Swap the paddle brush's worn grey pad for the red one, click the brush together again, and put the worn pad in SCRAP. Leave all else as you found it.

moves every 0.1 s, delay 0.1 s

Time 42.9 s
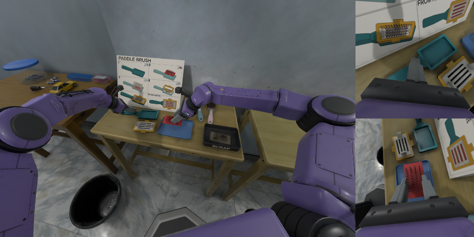C546 R493610361440579513520499598037e594555311 L436621386549575544565501424000e418547287 E488546

R449503534504496502500
R449503534504497502500
R449503534504497502500
R449503533504497501500
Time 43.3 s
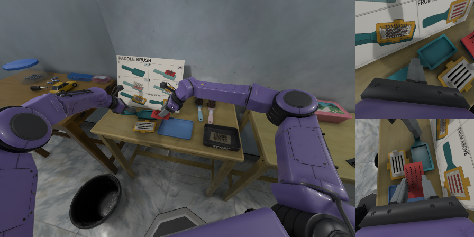C546 R475610372438577514515495599037e575558318 L436621386549575544565501424000e418546287 E488546

R455508530504497501500
R463513525503498501500
R478518517
R489519509
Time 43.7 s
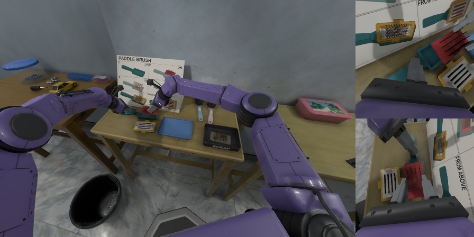C546 R461611380437576514512491599037e560562321 L437621386549575544565501424000e419546287 E488546

R497515505
R499509503
R500505503500500500500
hold
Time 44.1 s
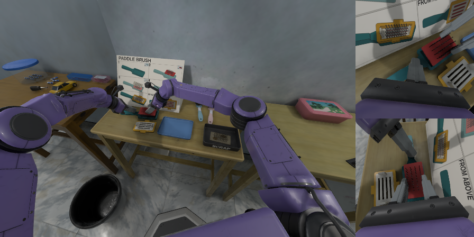C546 R459616382437576515512490599037e557565321 L436621386549575544565501424000e418547287 E488546

R499503503
hold
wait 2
R499507503500500500500
R498510503
